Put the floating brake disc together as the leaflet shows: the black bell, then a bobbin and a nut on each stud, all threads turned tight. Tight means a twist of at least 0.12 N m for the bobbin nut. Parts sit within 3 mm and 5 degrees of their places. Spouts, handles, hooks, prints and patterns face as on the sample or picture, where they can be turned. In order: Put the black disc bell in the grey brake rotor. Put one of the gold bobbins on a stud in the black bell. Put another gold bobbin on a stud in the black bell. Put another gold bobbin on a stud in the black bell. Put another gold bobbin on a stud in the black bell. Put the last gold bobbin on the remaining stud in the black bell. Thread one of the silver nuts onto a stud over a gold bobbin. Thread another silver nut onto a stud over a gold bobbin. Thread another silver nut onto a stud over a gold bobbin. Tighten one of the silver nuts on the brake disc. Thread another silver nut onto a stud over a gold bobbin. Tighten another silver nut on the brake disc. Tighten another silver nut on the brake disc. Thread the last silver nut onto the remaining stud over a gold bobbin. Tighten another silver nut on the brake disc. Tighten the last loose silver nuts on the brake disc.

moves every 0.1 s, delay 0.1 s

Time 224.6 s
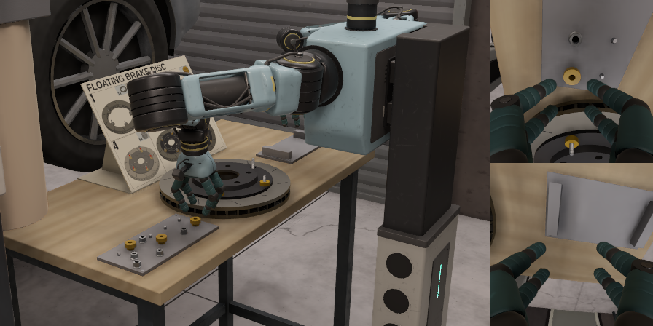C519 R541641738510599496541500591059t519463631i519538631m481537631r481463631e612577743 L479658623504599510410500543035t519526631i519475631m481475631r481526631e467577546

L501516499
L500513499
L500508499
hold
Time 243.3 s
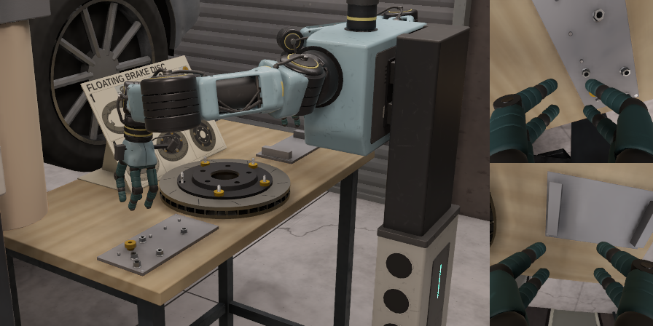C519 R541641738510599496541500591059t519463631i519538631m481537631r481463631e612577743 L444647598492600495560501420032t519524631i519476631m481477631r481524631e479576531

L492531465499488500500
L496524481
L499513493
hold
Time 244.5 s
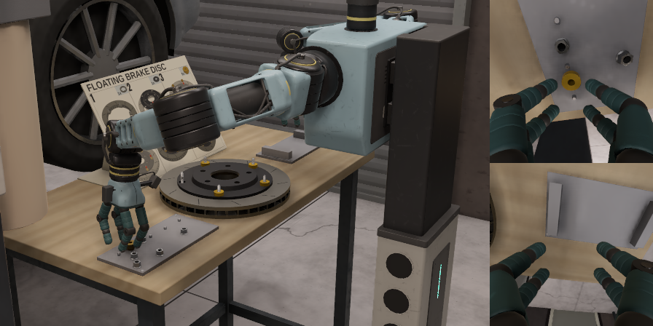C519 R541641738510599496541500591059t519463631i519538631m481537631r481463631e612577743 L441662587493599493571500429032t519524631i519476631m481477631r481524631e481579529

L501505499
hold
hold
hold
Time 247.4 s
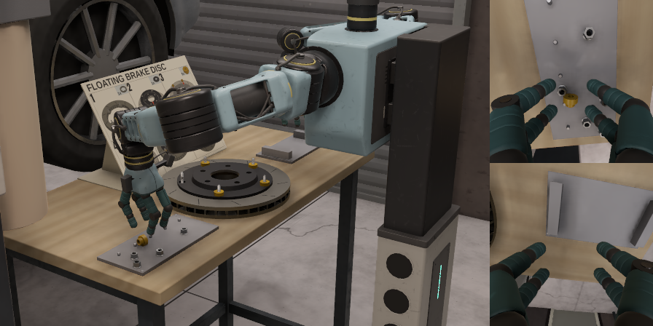C519 R541641738510599496541500591059t519463631i519538631m481537631r481463631e612577743 L453657597507599508576500435036t519526631i519474631m481474631r481526631e482579528

hold
hold
hold
L501503500
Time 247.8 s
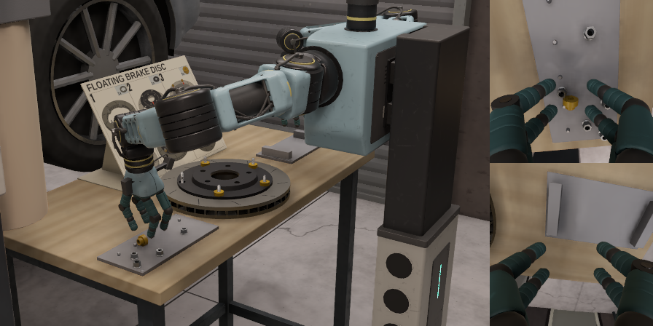C519 R541641738510599496541500591059t519463631i519538631m481537631r481463631e612577743 L453657598507599508576500435036t519526631i519474631m481474631r481526631e482579528

L501507500
L501511500
L501513500
L501512500501500500500
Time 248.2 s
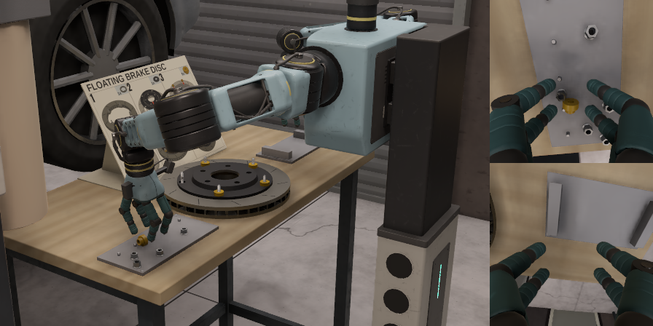C519 R541641738510599496541500591059t519463631i519538631m481537631r481463631e612577743 L453661598507599508576500435036t519526631i519474631m481474631r481526631e481579529

L501509499
hold
hold
hold
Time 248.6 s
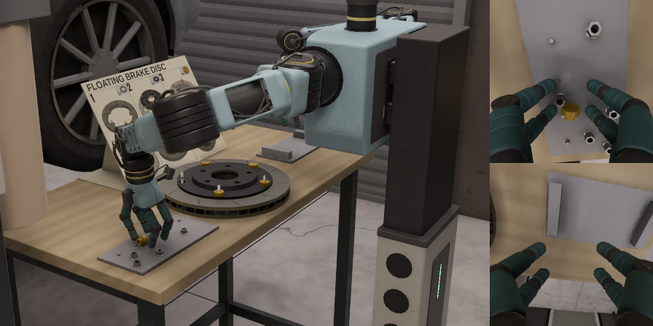C519 R541641738510599496541500591059t519463631i519538631m481537631r481463631e612577743 L453663598507599509576500435036t519526631i519474631m481474631r481526631e480580529

L501500500500499500500t500495500i500506500m500505500r500495500
L501500500500498500500
Lt500495500m500505500r500495500
Lt500495500i500506500m500505500r500495500
L500499499500501500500t500495500i500506500m500505500r500495500
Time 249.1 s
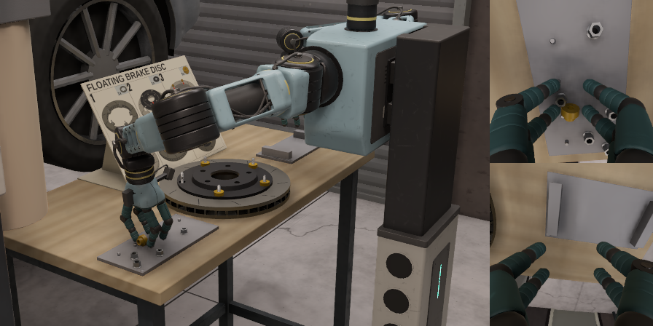C519 R541641738510599496541500591059t519463631i519538631m481537631r481463631e612577743 L453663598507599509577500436024t519520631i519480631m481479631r481521631e480580529

Lt500495500m500505500r500495500
Lt500495500i500506500m500502500r500498500
Lt500495500i500506500m500500499r500500499
Lt500495500i500506500r500500499
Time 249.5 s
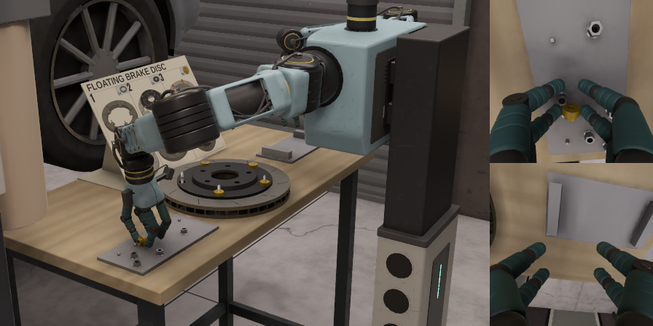C519 R541641738510599496541500591059t519463631i519538631m481537631r481463631e612577743 L453663598508599509576500435011t519514631i519486631m481481632r481519631e480580529

Lt500495500i500506500
Lt500495500i500506500
Lt500495500i500506500m500499500r500501500
Lt500495500
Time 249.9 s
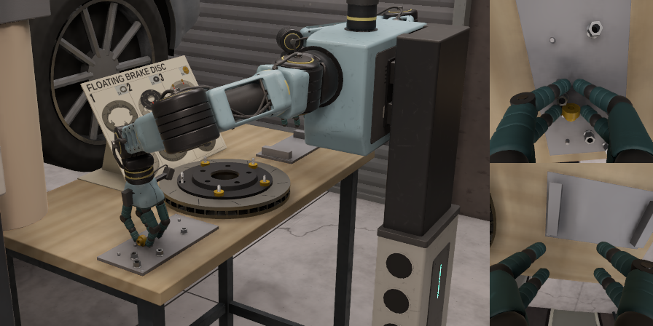C519 R541641738510599496541500591059t519463631i519538631m481537631r481463631e612577743 L453663598508599509576500435000t519508631i519493631m481480631r481520631e480580529

Lt500498499i500504498m500504499r500496499
Lt500495498i500509496m500510498r500490498
L501499500t500497499i500503499m500504500r500496500
L501497500t500497499i500504499m500502500r500498500
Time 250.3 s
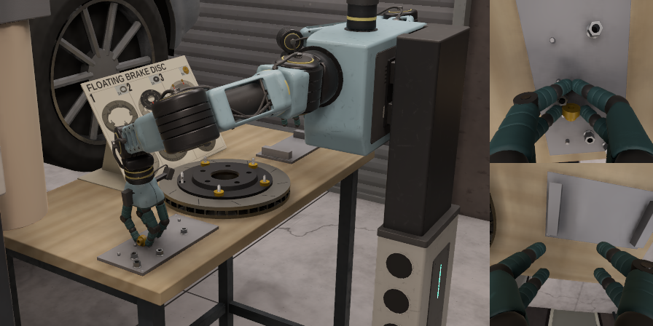C519 R541641738510599496541500591059t519463631i519538631m481537631r481463631e612577743 L453663598508599509576500436000t519507631i519494631m481482631r481518631e480580529

L501495500t500496499i500506498m500503499r500497499
L501491499t500496498
L501490499
L501492500i500506497
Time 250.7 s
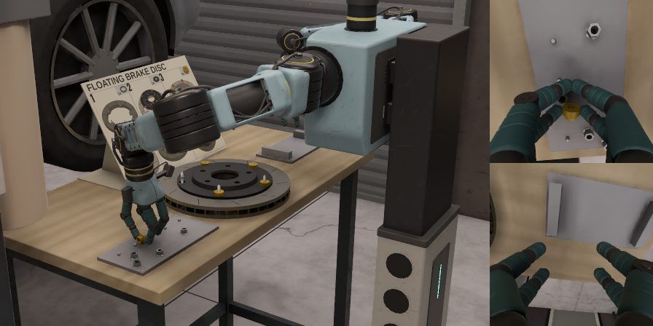C519 R541641738510599496541500591059t519463631i519538631m481537631r481463631e612577743 L453661598508599509576500435000t519506631i519494632m481481631r481518631e481579528

Lt500497499
Li500505497
hold
hold
L501495499t500498499
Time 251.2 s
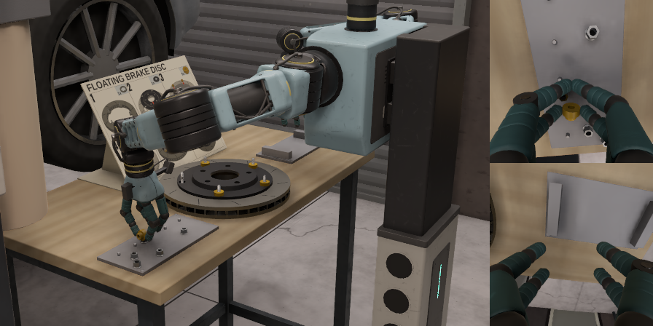C519 R541641738510599496541500591059t519463631i519538631m481537631r481463631e612577743 L453660598508599509576500435000t519506631i519494631m481481631r481518631e481579528

L501491499
L501482500i500505498
L500475502500499501500
L497469509499493501500
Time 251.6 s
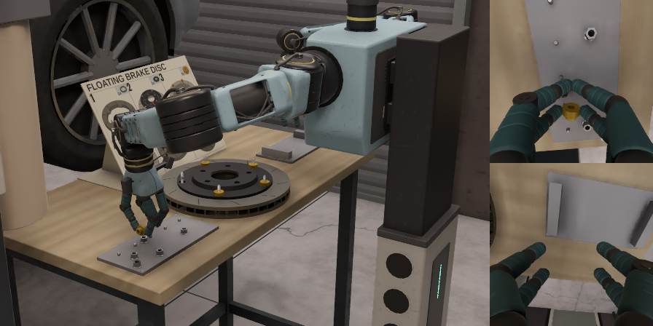C519 R541641738510599496541500591059t519463631i519538631m481537631r481463631e612577743 L453654598507599509577500436000t519507631i519494631m481481631r481518631e482579527

L492467519499486501500
L487468533499477500500i500504498
L483472543498470500500e470485534
L482479548498466501500
